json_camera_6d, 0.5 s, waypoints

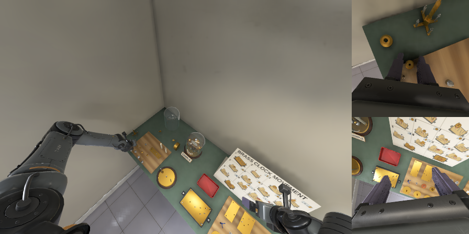R 342 367 498, 6 36 93, 97 18 -13, 94. L -362 222 1001, -13 15 98, 96 -23 17, 33. Base. Camera 966, 0 -59 -81
{"right": {"position": [0.342, 0.367, 0.498], "rotation": [0.217, -0.915, 0.342, 0.975, 0.182, -0.131], "gripper": 0.094}, "left": {"position": [-0.362, 0.222, 1.001], "rotation": [-0.255, -0.960, 0.117, 0.958, -0.234, 0.166], "gripper": 0.033}, "base": [0.000, 0.000, 0.000]}

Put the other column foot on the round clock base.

{"right": {"position": [0.342, 0.367, 0.498], "rotation": [0.217, -0.915, 0.341, 0.975, 0.182, -0.130], "gripper": 0.094}, "left": {"position": [-0.361, 0.222, 1.000], "rotation": [-0.254, -0.960, 0.117, 0.958, -0.234, 0.165], "gripper": 0.000}, "base": [0.000, 0.000, 0.000]}
